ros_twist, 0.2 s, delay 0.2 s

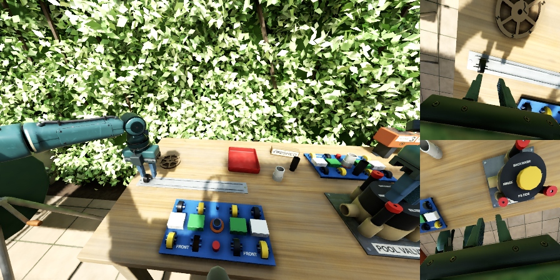R 329 -406 195, 0 0 -100, -4 -100 0, 26. L 495 258 66, -2 0 -100, -2 -100 1, 34. Base. Camera 119 4 462, 85 4 -53, 5 -100 0

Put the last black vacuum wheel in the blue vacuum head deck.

right_twist: {linear: {x: 0.000, y: 0.000, z: 0.000}, angular: {x: 0.00, y: 0.00, z: 0.00}}
right_gripper: {position: 0.026}
left_twist: {linear: {x: 0.009, y: 0.016, z: -0.001}, angular: {x: 0.00, y: 0.00, z: 0.00}}
left_gripper: {position: 0.034}
cmd_vel: {linear: {x: 0.000, y: 0.000}, angular: {z: 0.00}}
